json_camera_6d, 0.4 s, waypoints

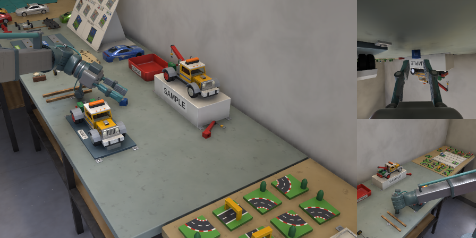R -194 -83 1231, 84 52 12, 20 -51 84, 34. Base. Camera 620, 1 -85 -53
{"arm": {"position": [-0.194, -0.083, 1.231], "rotation": [-0.496, 0.682, 0.537, 0.202, -0.511, 0.835], "gripper": 0.034}, "base": [0.000, 0.000, 0.000]}

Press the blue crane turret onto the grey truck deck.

{"arm": {"position": [-0.193, -0.066, 1.242], "rotation": [-0.501, 0.674, 0.543, 0.209, -0.514, 0.832], "gripper": 0.000}, "base": [0.000, 0.000, 0.000]}
